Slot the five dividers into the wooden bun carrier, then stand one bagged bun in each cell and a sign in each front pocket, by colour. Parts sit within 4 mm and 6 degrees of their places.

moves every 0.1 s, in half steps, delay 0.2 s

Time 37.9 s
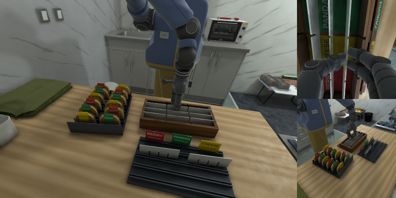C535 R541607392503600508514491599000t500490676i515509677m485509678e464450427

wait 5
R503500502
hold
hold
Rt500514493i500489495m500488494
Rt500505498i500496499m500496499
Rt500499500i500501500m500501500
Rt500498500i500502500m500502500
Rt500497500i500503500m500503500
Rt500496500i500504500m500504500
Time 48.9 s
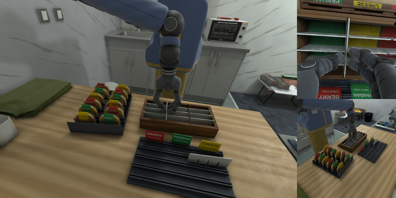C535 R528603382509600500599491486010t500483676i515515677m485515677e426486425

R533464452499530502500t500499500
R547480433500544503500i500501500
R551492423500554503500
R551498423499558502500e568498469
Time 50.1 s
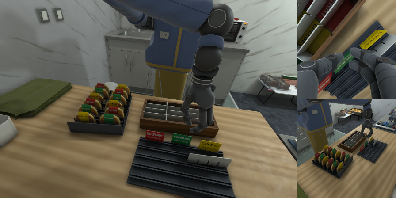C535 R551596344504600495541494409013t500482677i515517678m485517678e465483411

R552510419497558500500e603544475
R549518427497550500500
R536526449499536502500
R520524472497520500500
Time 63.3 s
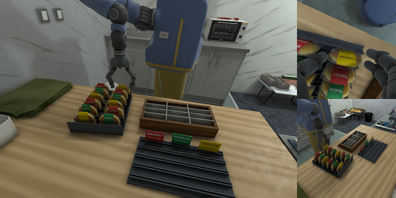C535 R465602431500600499599500514086t500445676i515553678m485553678e380470479

Rt500512500i500488500m500488500
Rt500512500i500488500
Rt500501500i500499500m500500499
Rt500502500i500503500m500497499
Rt500503499i500503500m500495499
R503494500m500495500
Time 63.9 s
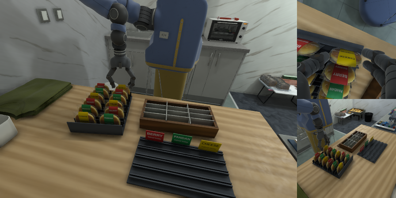C535 R465602431500600499599500514075t500450677i515544678m485550679e380470479

R502474501t500506500i500497500m500494500
R503452500t500505500
R507428497500502500500t500505500m500493500
R516414491i500498500e509452529
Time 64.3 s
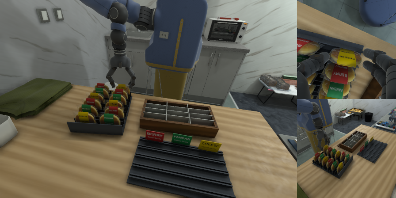C535 R465598431500600499599500514075t500451677i515546678m485550678e380468482

R527412482500504500500t500505500m500492500e521448515
R538422473e533452494
R551438462502504501500e542458471
R563450452502504501500e549464454
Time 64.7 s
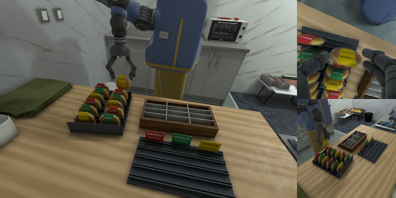C535 R469582428500600499599500512073t500451677i515544678m485549678e385457484

R576462441500504500500e561472438
R587472432500504500500e570478424
R596484426500506500500t500506499i500499500m500493499e578486413
R603494423498508499500e583498409
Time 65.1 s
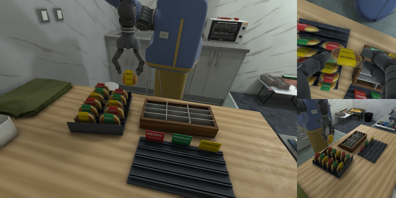C535 R482572417500600500600500510072t500451677i515543678m485549678e398450471

R606504423498506499500e588504410
R605510420498506499500t500506499i500498499m500492499e589510411
R605512420498506499500e591514415
R604514421498506499500e592520421
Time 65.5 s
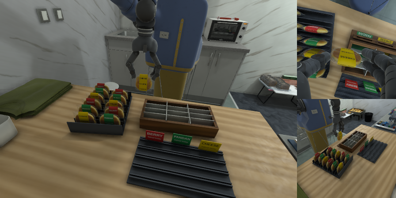C535 R503572401500600500600500505071t500453677i515543678m485548678e418449451

R602516420497506500500e593522426
R601516422497506500500e595524430
R596524426498506499500e591528437
R585534435t500506500i500499501m500491500
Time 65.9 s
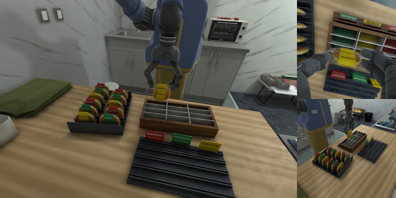C535 R522575386500600501600500501069t500453676i515541677m485548678e434451438

R557542457496502499500
R530540477496502499500
R510524492
hold
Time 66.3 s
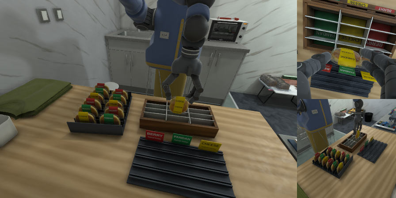C535 R540583372500600501600500498068t500454677i515540678m485547679e452459425

R502500501
hold
Rt500507499i500498500m500491499
R502498501
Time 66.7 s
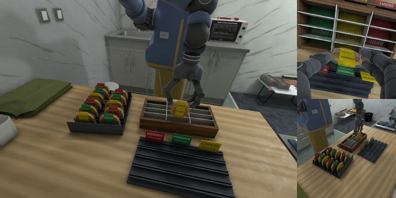C535 R540585371500600500600500497067t500454677i515540678m485547679e452460425

R500508503501498498500
R502528504502496497500
R503546502e497534483
R502556501e501536481
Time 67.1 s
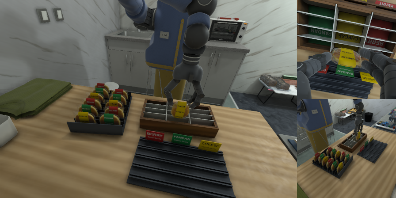C535 R540587371501600500600499498065t500455677i515539678m485547679e452460425

R503552502500500500500e503536482
R503542502e500532486
R502526501e500522490
R502512501e499512494
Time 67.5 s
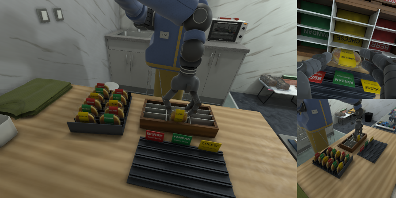C535 R540599371502600501600498499065t500455677i515538678m485546679e452468421

R503500502
hold
hold
hold
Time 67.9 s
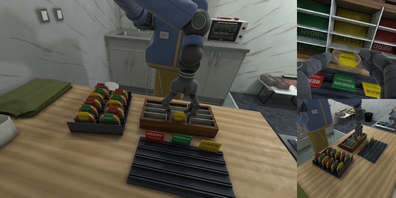C535 R540600371502600501600498499065t500455676i515538678m485546679e452469420

Rt500504499m500493499
Rt500501500m500498500
Rt500499500i500501500m500501500
Rt500498500i500503500m500503500
Rt500497500i500504500m500504500
Rt500496500i500505500m500504500
Rt500491500i500513500m500508500
Rt500493500m500505500
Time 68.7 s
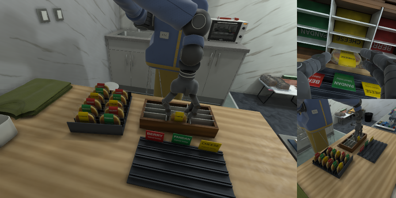C535 R540600371502600501600498499069t500453676i515540678m485549679e452469420

Rm500502499
hold
R502494501
R502474501
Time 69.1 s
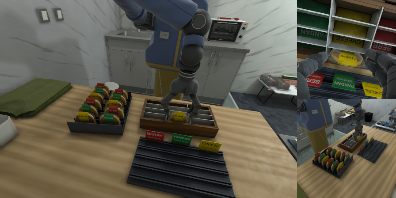C535 R540600371502600501600498499085t500446677i515552678m485555678e452469420

R500452503
R489446509
R473456518
R444470534500498500500e445476533
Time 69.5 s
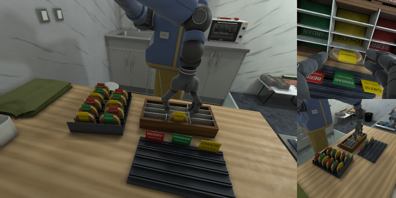C535 R540594371502600501600498499086t500445677i515553678m485554678e450465423

R420482549e423478544
R401488558e407486552
R396494561502498501500e402494556
R395498563502496501500e402496560
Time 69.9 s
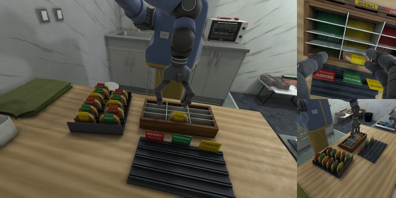C535 R526589379502600500600498500086t500445676i515553678m485554678e435460432

R395498563e403496566
R395496563500496503500e406498571
R394496565e407500577
R395498563500496503500e409502581
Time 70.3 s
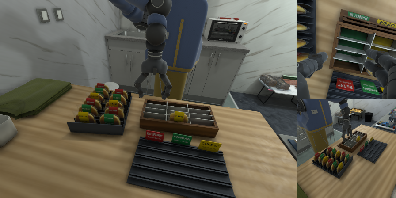C535 R504588392502600500600498502086t500445676i515553678m485554678e414459447

R393496562e410504586
R393498562502496501500e414508591
R393496562e415512597
R395496563500498503500e417518601
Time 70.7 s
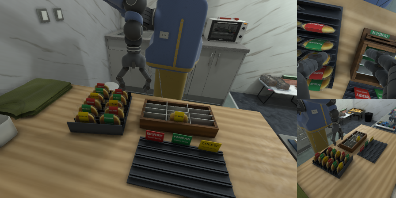C535 R484588404501600499600499504086t500445676i515553678m485554678e400459460

R395498563500498503500e424520605
R395496563500496503500e428522610
R396498561e432526611
R401502558500498503500e440532607
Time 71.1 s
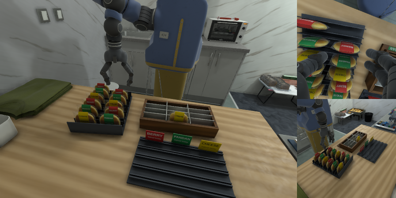C535 R458588418501600499600499507086t500445676i515553678m485554678e379463488

R410510552500498503500e447538597
R435518537e463536567
R461524524e479528534
R486516510
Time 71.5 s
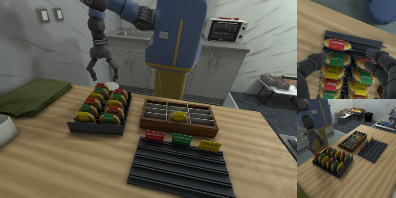C535 R440589429501600499600499509086t500445676i515553678m485554678e370468505

hold
hold
hold
hold
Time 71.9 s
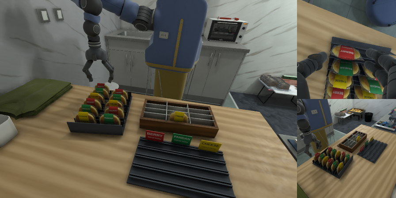C535 R434593432500600499600500509086t500445676i515553678m485554678e367471510

hold
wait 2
R502514501
R502532501
R502538501
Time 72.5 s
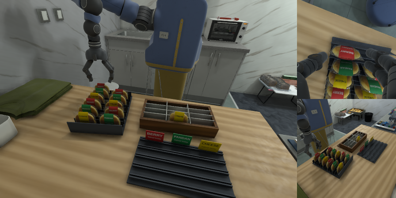C535 R434593432500600499600500509086t500445676i515553678m485554678e367472509

R503532500
R503516502
R503504502
hold
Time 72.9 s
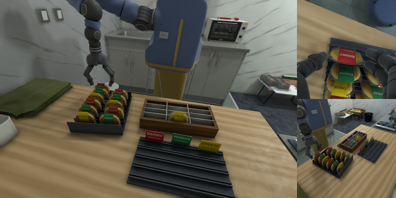C535 R434600432500600500600500509086t500445676i515553678m485554678e367475507

hold
Rt500509500i500491500m500491500
Rt500512500i500488500m500488500
Rt500512500i500488500m500488500
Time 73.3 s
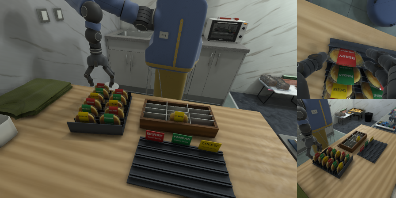C535 R434601432500600499600500509086t500445677i515553678m485554678e367476507

Rt500501500i500501500m500499500
Rt500503500i500503500m500496500
Ri500503500
R502486501t500506499i500498499m500493499
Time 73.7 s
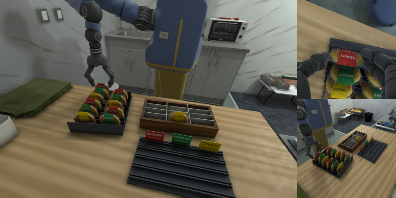C535 R434601432500600499600500509074t500451677i515544678m485550678e367476507

R502466501e501484516
R506442499i500498500
R512422496m500492500
R523416492i500499501
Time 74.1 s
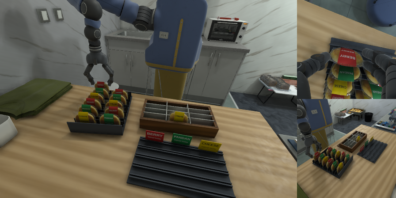C535 R434595432500600499600500509072t500452677i515544677m485550678e367472509

R536422484i500499500e523454492
R554434475502502501500t500505500e533450467
R573444466e542450447
R590456458501502498500e548458431
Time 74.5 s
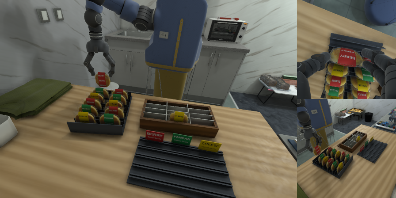C535 R439581429500600499600500509071t500452676i515543678m485549678e370465509

R604466453501502498500e557460415
R613476450500502500500e564466405
R618486446500502500500e570472400
R619492444498504499500e573480402
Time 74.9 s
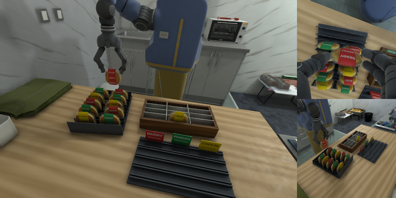C535 R459573420500600500600500507071t500453677i515542678m485549678e382454494

R618496446e575488404
R617498448500504497500e577494407
R618500446e580496410
R617500445498502499500t500505499i500499500m500493499e585500413
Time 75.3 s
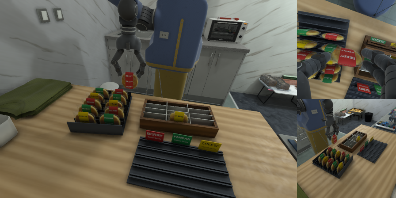C535 R483571408499600500600501505070t500453677i515542678m485548678e399448472

R618500443498502499500e587502417
R619500444498504499500e589506421
R618500446e593508426
R618500446498504499500e594510432
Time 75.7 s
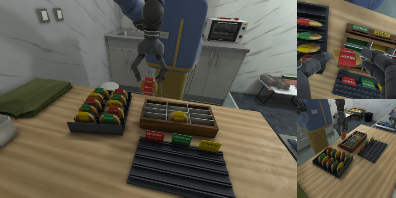C535 R510572395500600500600500502069t500453676i515542678m485548678e423446449

R617500445e598512437
R617500445e600512441
R618500446498502499500e602516445
R618502446e604520449
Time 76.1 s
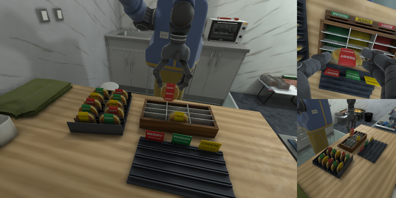C535 R535573383500600501600500500069t500454676i515542678m485548678e445448435

R617508445497504500500e608524454
R607520448e601530456
R593536458e588538459
R565548470e561542465
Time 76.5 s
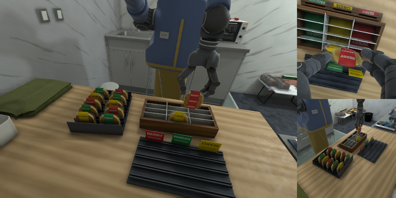C535 R556574373499600501600501498069t500454676i515542678m485548678e463451427

R536550484e531540473
R513538495497502498500e510530482
R503516500t500505500i500499500m500493500
R499502502498500499500
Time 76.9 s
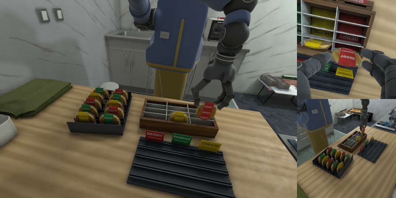C535 R568584367499600501600501498068t500454676i515542678m485547678e478458420

hold
hold
hold
hold
Rt500505499i500499500m500492499
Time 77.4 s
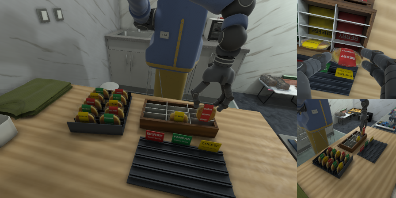C535 R568585367500600500600500498067t500455677i515541678m485547678e478459419

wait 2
R500518503
R502540504
R502554504
R500552503
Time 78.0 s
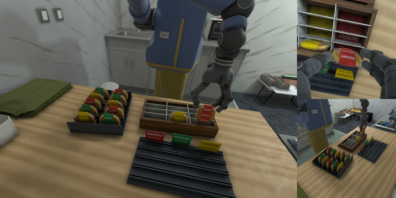C535 R568588367500600500600500498066t500455676i515540678m485547678e478460418

R500546503
R500534503e502524490
R502518501e501512496
Re500506497
